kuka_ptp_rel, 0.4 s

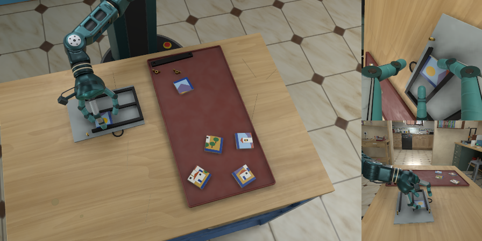R joints 69 18 69 74 -55 106, 407 -407 43, 58 -5 -81, -75 33 -57, 70, tips 0 -43 153, 38 22 152, -38 22 152. Torso joints 690. Base. Camera 907 -517 1028, -32 29 -90, 58 81 5

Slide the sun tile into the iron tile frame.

PTP_REL {A1 -1.05, A2 -0.65, A3 4.81, A4 -2.95, A5 -1.41, A6 3.76}
GRIP(70.4)
